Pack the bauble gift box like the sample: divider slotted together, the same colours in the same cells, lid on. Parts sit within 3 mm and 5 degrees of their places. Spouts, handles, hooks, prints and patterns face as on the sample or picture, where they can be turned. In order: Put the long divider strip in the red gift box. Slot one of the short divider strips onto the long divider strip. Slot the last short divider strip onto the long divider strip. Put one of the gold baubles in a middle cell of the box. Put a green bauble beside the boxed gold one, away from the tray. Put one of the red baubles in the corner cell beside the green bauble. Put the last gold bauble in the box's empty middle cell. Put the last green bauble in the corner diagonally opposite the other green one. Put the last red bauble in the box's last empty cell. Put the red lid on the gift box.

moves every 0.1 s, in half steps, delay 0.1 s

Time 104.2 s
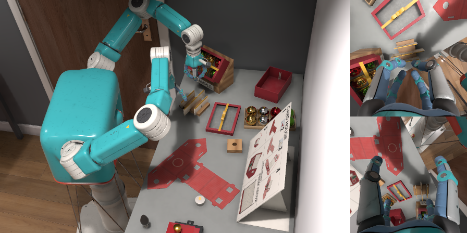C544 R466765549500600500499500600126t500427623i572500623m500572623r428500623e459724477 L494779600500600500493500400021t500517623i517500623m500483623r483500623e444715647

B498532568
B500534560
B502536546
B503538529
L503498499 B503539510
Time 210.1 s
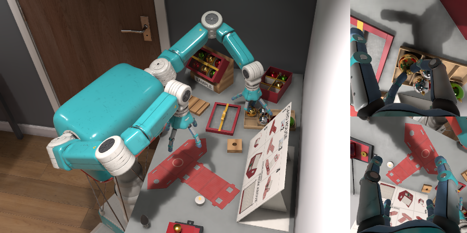C544 R481765497501600500563499578126t500427623i572500623m500572623r428500623e432725445 L556820582500600500561500579012t500513611i596500608m500487611r404500608e518741640

Lt500496500m500505500
Lt500500499m500501499
Lt500498498i498500502m500504497r502500502
Lt500497497i495500504m500506495r505500504
hold
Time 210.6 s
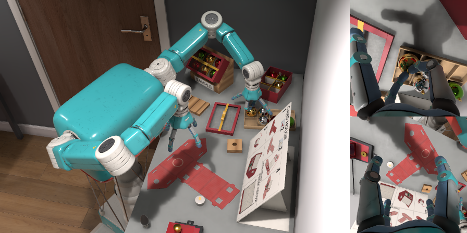C544 R481765497501600500563499578126t500427623i572500623m500572623r428500623e432725445 L556820582500600500561500579004t500509610i596500609m500491610r404500609e518741640

L500494500i495500504m500505497r505500504
L500486500i495500504r505500504
L500472500i495500504r505500504
L497462501i494500504r506500504
L497446501i494500504r506500504
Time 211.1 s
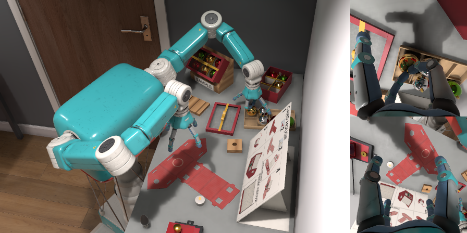C544 R481765497501600500563500578126t500427623i572500623m500572623r428500623e432725445 L556817582500600500561500579003t500508610i589500614m500492610r411500614e517741640

L499424502i494500504r506500504
L511426522500504500500i494500503r506500503
L529448553502512501500i494500503r505500503
L540474575502522501500
L545492582500530500500i495500502r504500502
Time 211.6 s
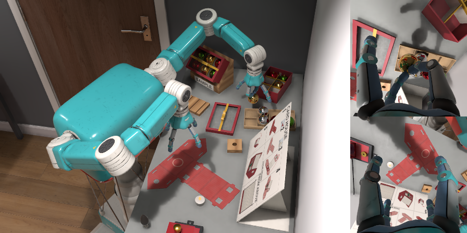C544 R481765497501600500563499578126t500427623i572500623m500572623r428500623e432725445 L559801587500600500565500576003t500508610i580500620m500492610r420500620e513740644

L547500583500534500500r502500501
L547502583500536500500
L545504582500536500500r501500500
L546504580501536498500
L544502580501536498500
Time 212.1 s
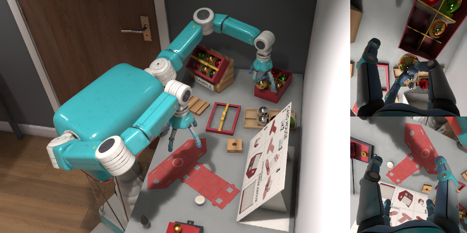C544 R481765497501600500563499578126t500427623i572500623m500572623r428500623e432725445 L573801609499600499585501553003t500508610i576500621m500492610r422500621e510741647

L542502576500534500500r502500501
L535502563500528500500
L526502545503520499500
L515500528503512499500
L505498512500506500500
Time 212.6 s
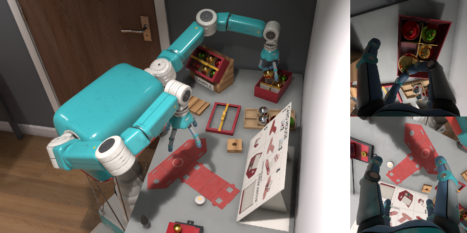C544 R481765497501600500563499578126t500427623i572500623m500572623r428500623e432725445 L583802627500600499596501528003t500508610i576500621m500492610r425500622e513742645

hold
L498498499501500498500
hold
hold
hold
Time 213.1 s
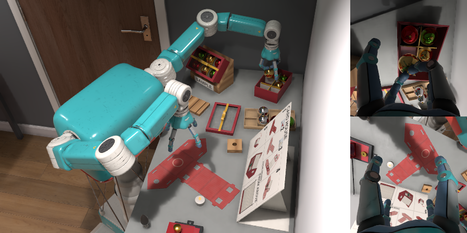C544 R481765497501600500563499578126t500427623i572500623m500572623r428500623e432725445 L584803628500600500597500525003t500508610i576500621m500492610r425500622e513742645

hold
hold
L499496502
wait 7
L499514502499500502500
L499536502500500504500
L499554502
